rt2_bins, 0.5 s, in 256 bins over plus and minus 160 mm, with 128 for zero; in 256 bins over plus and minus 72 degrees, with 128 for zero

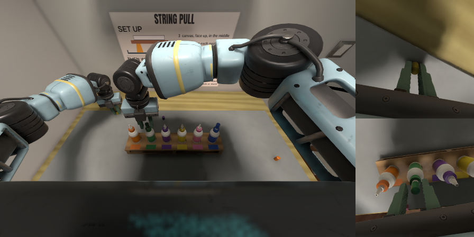R 408 123 1028, -1 1 -100, 10 -100 -1, 28. L 607 362 888, 1 1 -100, 26 -97 -1, 14. Base. Head 0 50. Camera 129 0 1406, 64 0 -77, 0 -100 0

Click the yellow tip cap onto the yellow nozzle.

0 138 112 160 128 128 128 190 112 98 152 128 128 128 255 128 128 128 128 128
